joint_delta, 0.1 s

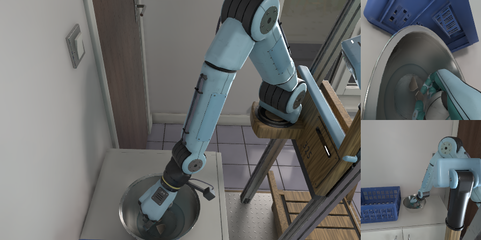R joints -45 33 -1 126 20 -17 -36, 640 309 810, 19 -18 -97, 58 81 -3, 7, tips 18 30 106, 18 60 108, 6 44 67, -10 41 60, -22 40 54. Torso joints 560. Camera 553 783 1604, 2 -76 -65, -100 -4 1

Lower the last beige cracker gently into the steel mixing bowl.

R500501500500500498501498t499501499i500498498m500500500r500500500l500500500
